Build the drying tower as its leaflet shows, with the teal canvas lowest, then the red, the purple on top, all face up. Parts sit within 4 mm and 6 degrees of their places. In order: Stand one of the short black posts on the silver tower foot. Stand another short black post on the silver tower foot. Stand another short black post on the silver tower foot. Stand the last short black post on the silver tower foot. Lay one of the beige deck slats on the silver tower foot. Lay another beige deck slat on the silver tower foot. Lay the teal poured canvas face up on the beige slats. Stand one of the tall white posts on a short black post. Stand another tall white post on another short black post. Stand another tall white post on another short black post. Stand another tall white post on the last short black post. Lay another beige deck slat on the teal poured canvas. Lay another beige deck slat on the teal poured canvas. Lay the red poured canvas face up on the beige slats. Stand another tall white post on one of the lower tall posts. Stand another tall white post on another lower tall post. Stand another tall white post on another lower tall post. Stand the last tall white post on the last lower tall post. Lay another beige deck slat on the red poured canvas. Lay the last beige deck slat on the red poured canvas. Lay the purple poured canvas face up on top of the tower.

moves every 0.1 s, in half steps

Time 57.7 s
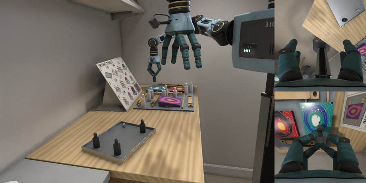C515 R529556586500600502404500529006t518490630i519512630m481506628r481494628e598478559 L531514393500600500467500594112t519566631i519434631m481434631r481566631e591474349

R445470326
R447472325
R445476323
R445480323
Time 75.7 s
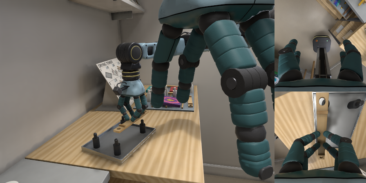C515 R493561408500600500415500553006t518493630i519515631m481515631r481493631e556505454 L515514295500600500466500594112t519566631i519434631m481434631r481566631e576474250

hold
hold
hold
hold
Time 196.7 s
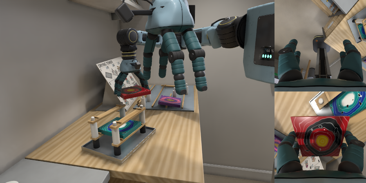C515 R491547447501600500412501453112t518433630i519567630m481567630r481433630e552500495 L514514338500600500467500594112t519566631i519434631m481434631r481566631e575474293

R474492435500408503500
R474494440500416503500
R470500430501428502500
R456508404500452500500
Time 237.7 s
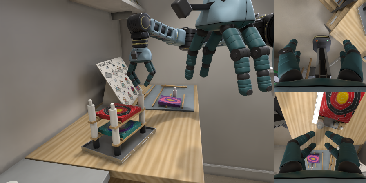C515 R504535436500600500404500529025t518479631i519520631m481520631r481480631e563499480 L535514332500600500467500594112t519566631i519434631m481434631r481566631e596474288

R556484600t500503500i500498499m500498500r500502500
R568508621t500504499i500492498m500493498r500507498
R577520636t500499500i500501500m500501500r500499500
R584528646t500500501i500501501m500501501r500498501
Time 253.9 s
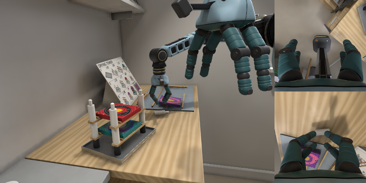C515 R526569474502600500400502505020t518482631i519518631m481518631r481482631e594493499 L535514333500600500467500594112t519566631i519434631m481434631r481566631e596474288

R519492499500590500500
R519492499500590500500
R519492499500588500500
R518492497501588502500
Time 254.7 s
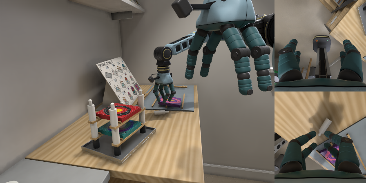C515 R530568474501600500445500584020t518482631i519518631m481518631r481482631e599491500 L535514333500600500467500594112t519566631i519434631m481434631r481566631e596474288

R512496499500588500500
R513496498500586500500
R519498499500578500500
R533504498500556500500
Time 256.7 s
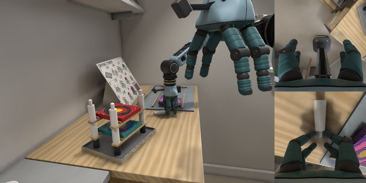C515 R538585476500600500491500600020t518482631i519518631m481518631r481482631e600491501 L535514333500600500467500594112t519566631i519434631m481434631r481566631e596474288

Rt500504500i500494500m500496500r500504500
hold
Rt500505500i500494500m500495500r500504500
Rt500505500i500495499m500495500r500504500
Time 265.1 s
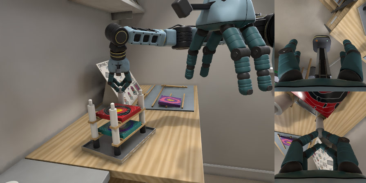C515 R480542444495593535400497494006t518489630i519511631m481506628r481494628e550497462 L535514333500600500467500594112t519566631i519434631m481434631r481566631e596474288

hold
hold
hold
R502498499
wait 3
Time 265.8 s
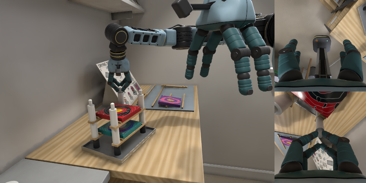C515 R480541444495593535400497494006t518489630i519511631m481506628r481494628e550497461 L535514333500600500467500594112t519566631i519434631m481434631r481566631e596474288

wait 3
Rm500489494
Rt500511496i500481491m500490495r500510495
Rt500505498i500491496m500496498r500504498
Rt500499500i500501500m500502500r500498500
Rt500498500i500503500m500504500r500495500
Rt500496500i500504500m500506500r500494500
Rt500492500i500508500m500510501r500490501
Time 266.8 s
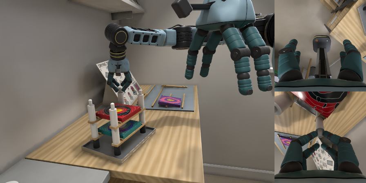C515 R480542444495593535400497494013t518485630i519514631m481510628r481489628e550497461 L535514333500600500467500594112t519566631i519434631m481434631r481566631e596474288

Rm500510502r500490502
Rm500508502r500492502
Rt500499501m500505502r500495502
R504482499m500503501
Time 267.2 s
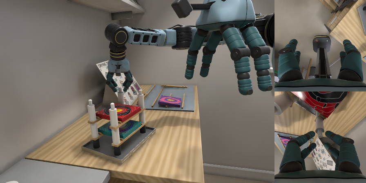C515 R480542444495593535400497494025t518479631i519520631m481519631r481481630e550497461 L535514333500600500467500594112t519566631i519434631m481434631r481566631e596474288

R504460499r500498501
R515442514r500499501
R533436536t500502500i500499500m500500501r500500501
R547450552498510504500t500504500i500495500m500496500r500505500
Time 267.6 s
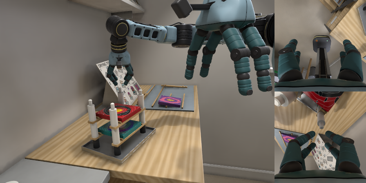C515 R482534447494593535400496494024t518481631i519520631m481520631r481479631e551495463 L535514332500600500467500594112t519566631i519434631m481434631r481566631e596474288

R552470559494524509500t500505499i500494499m500495499r500506499
R557492570491536511500t500503500i500496500m500496500r500504500
R566510583490544514500t500505498i500493498m500493498r500507498
R582518601489548515500t500501500i500499500m500499500r500501500
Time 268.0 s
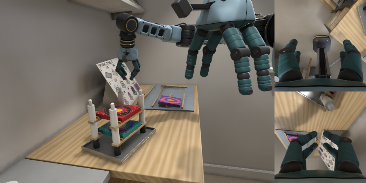C515 R490533458494595532401490511012t518486630i519514630m481514630r481486630e558495475 L535514333500600500467500594112t519566631i519434631m481434631r481566631e596474288

R595524617489552515500t500499500i500501500r500499500
R606526628487554516500m500502501
R612528637486558515500i500502501
R617530640486560515500
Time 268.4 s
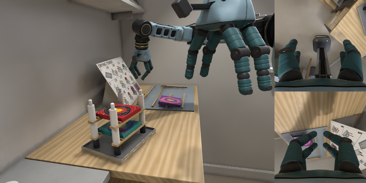C515 R505537477494596527409483539015t518484631i519516631m481515631r481484631e576495491 L535514333500600500467500594112t519566631i519434631m481434631r481566631e596474288

R618532642486560515500
R620532641486562515500e650478553
R621532640485562513500
R624532637485564513500
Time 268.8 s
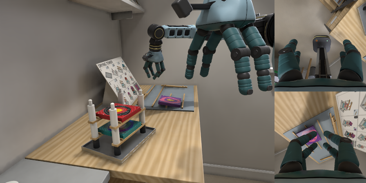C515 R523542499494597522428480566016t518484631i519516631m481516631r481484631e599491500 L535514333500600500467500594112t519566631i519434631m481434631r481566631e596474288

R628536635484564512500
R629534634486566512500
R630534631485568510500
R631534630485568510500e604502488
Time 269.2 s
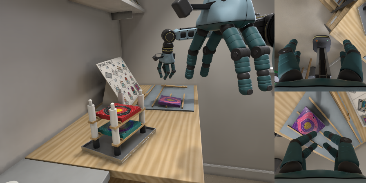C515 R542548519494599516456483588016t518484631i519516631m481516631r481484631e619489501 L535514333500600500467500594112t519566631i519434631m481434631r481566631e596474288

R632536627485570510500e590512485
R635536625486570508500
R636538622486572508500
R635536618485572506500
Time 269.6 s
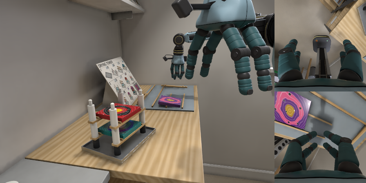C515 R561554538495599510492490599016t518484631i519516631m481516631r481484631e632491499 L535514333500600500467500594112t519566631i519434631m481434631r481566631e596474288

R629534612485574506500
R619532602486570505500
R608530593488564504500
R604532591491550501500
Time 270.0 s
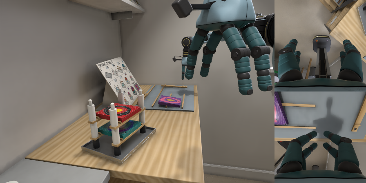C515 R579559554494600503528499596016t518484631i519516631m481516631r481484631e636493498 L535514333500600500467500594112t519566631i519434631m481434631r481566631e596474288

R609538594
R603540589
R589536577
R561526552
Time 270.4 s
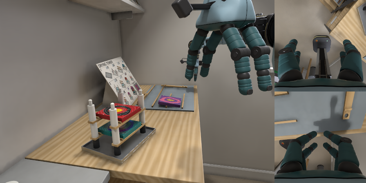C515 R594565567494600501537501593016t518484631i519516631m481516631r481484631e633497499 L535514333500600500467500594112t519566631i519434631m481434631r481566631e596474288

R535514529
hold
R507500503
hold
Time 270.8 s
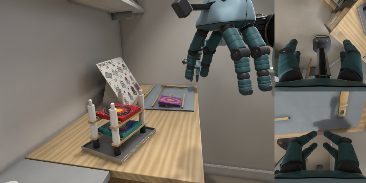C515 R596566570495600502537500593016t518484631i519516631m481516631r481484631e631499499 L535514333500600500467500594112t519566631i519434631m481434631r481566631e596475288

hold
B500499500
B500492502
B500480506
B500466510
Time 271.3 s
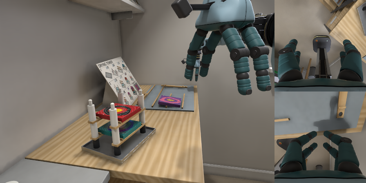C515 R596566571495600503537499593016t518484631i519516631m481516631r481484631e629499503 L535514333500600500467500594112t519566631i519434631m481434631r481566631e595474291

B500456512
B501450514
B501449514
B501452514
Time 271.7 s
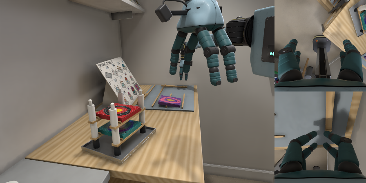C515 R582567587495600502533500594016t518484631i519516631m481516631r481484631e617499520 L530514347500600500463500593112t519566631i519434631m481434631r481566631e592474307

B500459511
B500470509
B500484504
hold
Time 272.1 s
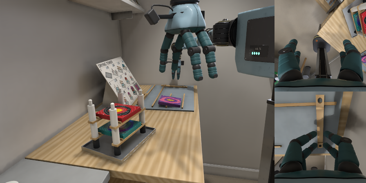C515 R570567600495600502530500595016t518484631i519516631m481516631r481484631e610498531 L526514359500600500460501592112t519566631i519434631m481434631r481566631e590475317

hold
hold
hold
hold
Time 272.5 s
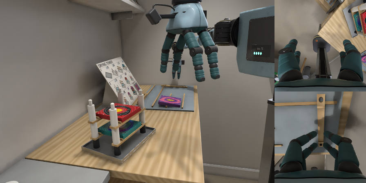C515 R571566598495600502530499595016t518484631i519516631m481516631r481484631e610498531 L526514357500600500460500592112t519566631i519434631m481434631r481566631e589475318

hold
hold
hold
R493514500
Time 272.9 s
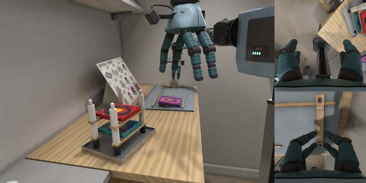C515 R571566599495600502530500595016t518484631i519516631m481516631r481484631e610498531 L526514358500600500461500592112t519566631i519434631m481434631r481566631e589474318

R482536506499500498500
R479562508
R483576504
R491570501
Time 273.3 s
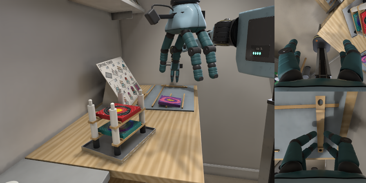C515 R568574600495600501530500595016t518484631i519516631m481516631r481484631e604503532 L526514358500600500461500592112t519566631i519434631m481434631r481566631e589474318

R497554500
R502532499
hold
hold
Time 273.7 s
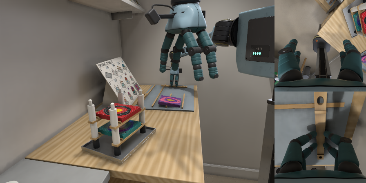C515 R567581600495600501530500595016t518484631i519516631m481516631r481484631e600507531 L526514358500600500461500592112t519566631i519434631m481434631r481566631e589474318

hold
hold
Rt500504500i500495500m500495500r500504500
Rt500502500
Rt500499500i500501500r500499500
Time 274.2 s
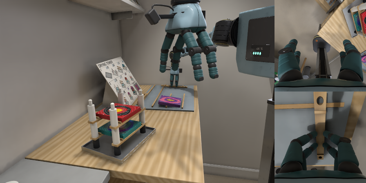C515 R568581600495600502530500595014t518485631i519515632m481513631r481486631e600507531 L526514358500600500461500592112t519566631i519434631m481434631r481566631e589474318

Ri500501500m500494500
Rr500498500
Rm500494499
Rm500493499
hold
Rm500493499
Rm500493499
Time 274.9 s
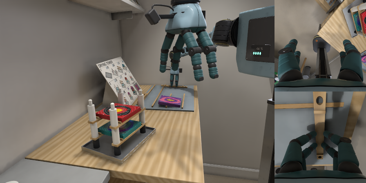C515 R568581600496600502530499595016t518484631i519515631m481510632r481484631e600506531 L526514358500600500461500592112t519566631i519434631m481434631r481566631e589475318

Rt500504499i500492497m500492497r500507498
Rt500509497i500485494m500485493r500514495
Rt500512495i500480491m500480489r500519492
Ri500485493
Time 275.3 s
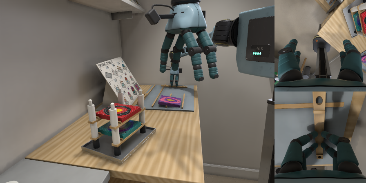C515 R568581600496600502530499595007t518487630i519510629m481509631r481486630e600507531 L526514358500600500461500592112t519566631i519434631m481434631r481566631e589475318

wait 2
R497482490
R492458479
R479438449500494500500
R464426415500488500500
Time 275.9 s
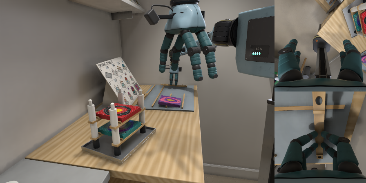C515 R566577598496600502530500595007t518486630i519509629m481509631r481486630e605504531 L526514358500600500461500592112t519566631i519434631m481434631r481566631e589475318

R448432382500478500500
R438442360500470500500
R430452346500466500500
R427458338499464498500
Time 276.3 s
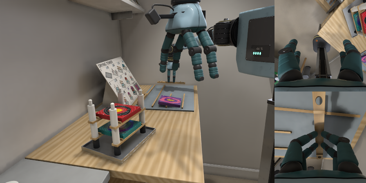C515 R557568579496600503517498598007t518486630i519509629m481509631r481486630e617496529 L526514358500600500461500592112t519566631i519434631m481434631r481566631e589475318

R424460334499466498500
R425460332497466500500
R424460331497466500500
R427460331497466500500
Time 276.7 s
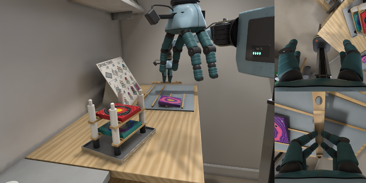C515 R546562555496600503500497600007t518486630i519509629m481509631r481486630e619491529 L526514358500600500461500592112t519566631i519434631m481434631r481566631e589474318

R427460331499466498500e459494512
R428460330499466498500
R428458330499466498500
R431458331499464498500
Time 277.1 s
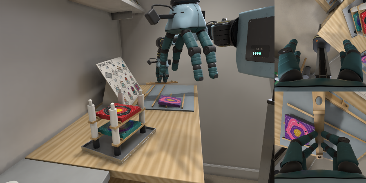C515 R534556530497600502482497598007t518486630i519509629m481509631r481486630e612490531 L526514358500600500461500592112t519566631i519434631m481434631r481566631e589475318

R433458329497464500500
R434458328497464500500
R436458327497464500500e371516501
R437456329499464498500
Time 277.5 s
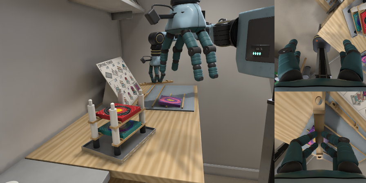C515 R524550504498600502464498593007t518486630i519509629m481509631r481486630e596490532 L526514358500600500461500592112t519566631i519434631m481434631r481566631e589475318

R439456328499464498500
R442454328499464498500
R445456326499462498500
R448454326499462498500
